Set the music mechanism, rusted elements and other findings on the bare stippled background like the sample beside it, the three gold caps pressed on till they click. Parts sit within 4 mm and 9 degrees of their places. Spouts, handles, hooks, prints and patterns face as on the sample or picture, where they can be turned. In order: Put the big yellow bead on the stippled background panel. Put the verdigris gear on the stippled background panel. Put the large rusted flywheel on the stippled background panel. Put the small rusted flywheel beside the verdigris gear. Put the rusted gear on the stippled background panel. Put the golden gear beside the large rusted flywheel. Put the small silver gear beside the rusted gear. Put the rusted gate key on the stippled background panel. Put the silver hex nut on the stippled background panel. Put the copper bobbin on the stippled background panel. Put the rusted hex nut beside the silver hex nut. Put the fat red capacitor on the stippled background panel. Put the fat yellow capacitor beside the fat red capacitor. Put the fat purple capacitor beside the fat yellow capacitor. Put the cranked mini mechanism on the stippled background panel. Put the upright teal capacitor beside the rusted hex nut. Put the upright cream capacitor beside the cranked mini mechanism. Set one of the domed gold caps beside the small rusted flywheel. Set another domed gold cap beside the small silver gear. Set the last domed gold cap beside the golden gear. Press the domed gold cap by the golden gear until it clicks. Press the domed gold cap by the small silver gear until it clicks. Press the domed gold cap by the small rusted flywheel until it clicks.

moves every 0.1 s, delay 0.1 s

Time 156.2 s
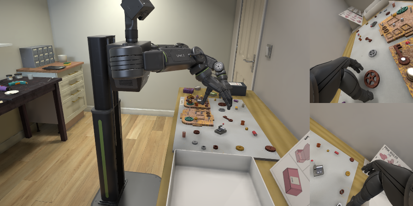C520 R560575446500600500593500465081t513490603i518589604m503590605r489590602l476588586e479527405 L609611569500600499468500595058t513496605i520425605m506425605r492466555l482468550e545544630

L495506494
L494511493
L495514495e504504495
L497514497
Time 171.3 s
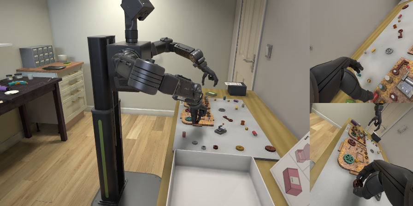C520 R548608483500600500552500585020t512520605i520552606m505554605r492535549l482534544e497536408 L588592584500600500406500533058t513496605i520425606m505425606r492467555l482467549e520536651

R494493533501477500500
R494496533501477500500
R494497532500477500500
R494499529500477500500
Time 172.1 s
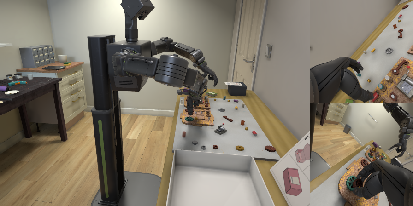C520 R545607503499600500500500600020t512520605i520552606m505554605r492535548l482535543e515538420 L588592584500600500406500533058t513496605i520425606m505425606r492467555l482467549e520535651

R498506505500486500500t501514497i499494498
Rt501512498i499495499
Rt501510498i500496499m500495498
Rt501509498
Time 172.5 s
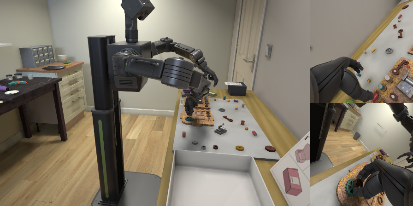C520 R545609505499600500484500599020t512521605i520553606m505554606r491536547l482535543e518539422 L588592584500600500406500533058t513496605i520425606m505425606r492467555l482467549e520536651

hold
R499500500
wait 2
R499501499500501499500
R499502499500502499500
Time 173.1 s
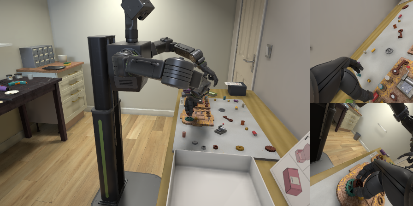C520 R545609505499600500484500599020t512520605i520552605m505554605r491536547l482535543e518539422 L588592584500600500406500533058t513496605i520425606m505425606r492467555l482467549e520536651

R499503499
R499503499500501500500
hold
R499502500
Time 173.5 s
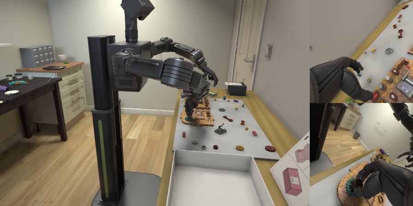C520 R545610505500600500486500599020t512520605i520552605m505554605r491536547l482535543e518539422 L588592584500600500406500533058t513496605i520425606m505425606r492467555l482467549e520536651

R499503500
R499503500
hold
hold
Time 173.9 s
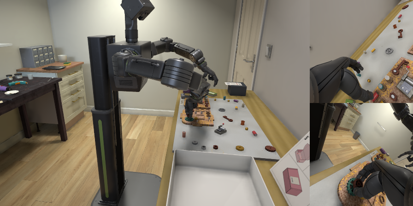C520 R545611505500600500486500599020t512520605i520552605m505554605r491536547l482535543e518540422 L588592584500600500406500533058t513496605i520425606m505425606r492467555l482467549e520536651

R499500500
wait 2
R499503500
R499506500
R499508500
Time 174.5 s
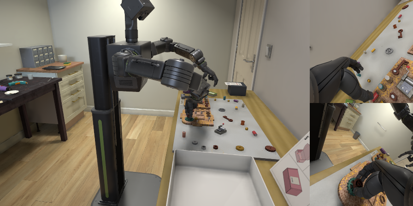C520 R545612505500600500486500599021t512520605i521552605m505554605r491536547l482535543e518541422 L588592584500600500406500533058t513496605i520425606m505425606r492467555l482467549e520536651

R499507500
R499505500
hold
Rt501511497
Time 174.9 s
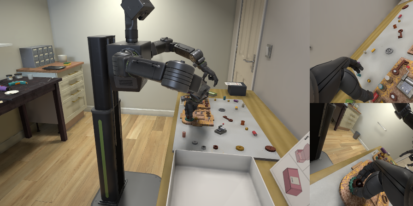C520 R545614505500600500486500599021t512520605i520552605m505554605r491536547l482535543e519542422 L588592584500600500406500533058t513496605i520425606m505425606r492467555l482467549e520536651

Rt502512497i499495498m500495498
Rt502514497m500494498
Rt501511498i499496499m500495499
Rt500504500i500499500m500498500
R499502499t500499500i500501500m500501500
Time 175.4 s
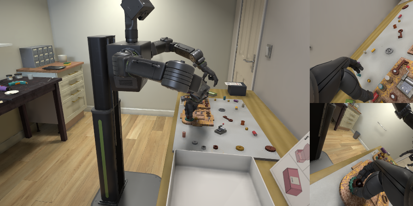C520 R545614505500600500486500599021t512520605i520552605m506554605r491536547l482535543e519542422 L588592584500600500406500533058t513496605i520425606m505425606r492467555l482467549e520536651

R499502499t500499500i500501500m500502500
R499501499t500498500i500502500m500503500
R499496499t500497500i500503500m500503500
R499490499t500494499i500509500m500508500r500499501l500500501
R499481500t500496500i500511500m500508500r500500503
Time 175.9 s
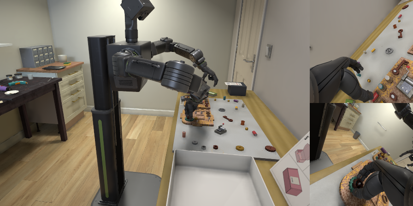C520 R545613505500600500486500599029t512516605i521557605m506558605r491536547l482535543e518541422 L588592584500600500406500533058t513496605i520425606m505425606r492467555l482467549e520536651

R499475500t500499500i499507500r500499504l500498504
R498472500m500502500r501497504l500499503e496486497
R499474500r500498503l501499504e497486498
R499482500r500499503l501499503
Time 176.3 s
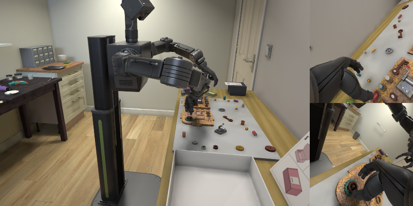C520 R545604505500600500486500599037t512514605i520564605m506564605r492533552l482534547e517537421 L588592584500600500406500533058t513496605i520425606m505425606r492467555l482467549e520536651

Rt501501500
Rr500500502
Rl500500501
Rl500500501
Rr500501501
Rt500497500i500504501m499496498
Rt500490501i498512501m499483489
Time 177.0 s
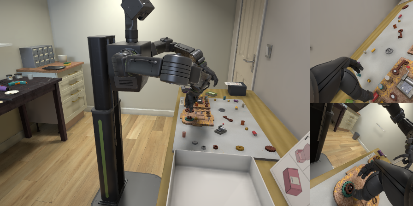C520 R545602505500600500486500599036t513515605i520564605m506564605r492533555l482533550e517536421 L588592584500600500406500533058t513496605i520425606m505425606r492467555l482467549e520536651

Rt500481500i496520500m499477476
Rt500478499i495520498m500479464
Rt500484498i495513497m501489473
Rm501498484
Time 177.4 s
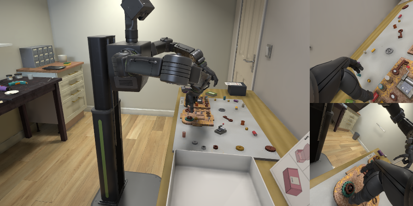C520 R545602505500600500486500599055t513495605i515586605m504537573r492534556l482533550e517536421 L588592584500600500406500533058t513496605i520425606m505425606r492467555l482467549e520536651

Rm500500493
Rm500500496
R500499499500501500500t500502501i500497501
R504500494500507500500t500507501i500492496
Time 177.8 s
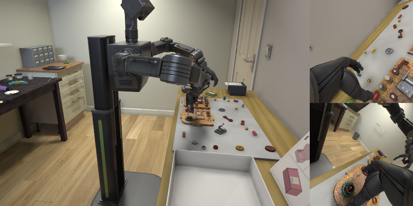C520 R545602505500600500486500599059t513490603i513585605m505537563r492534556l482533550e517536421 L588592584500600500406500533058t513496605i520425606m505425606r492467555l482467549e520536651

R510500489500514500500t500510498i500489491
R515501484500520500500t500511494i500490488
R518500482500523500500
R519501481500524500500i500497494e488493491
